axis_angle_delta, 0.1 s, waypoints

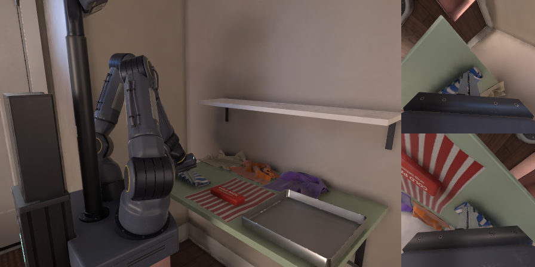R 408 51 48, 53 0 -85, -60 71 -38, 2. L 413 264 50, 53 0 -85, 60 71 37, 2. Base. Camera -248 -771 489, 64 74 -22, 76 -65 -1

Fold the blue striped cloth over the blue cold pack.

right position: 0.1 0.2 -1.8; rotation: -0.05 -1.00 0.00 3.1; gripper: 0.1
left position: 0.1 0.2 -2.0; rotation: 0.10 -1.00 0.00 3.3; gripper: 0.0
base: 0.0 0.1 0.0
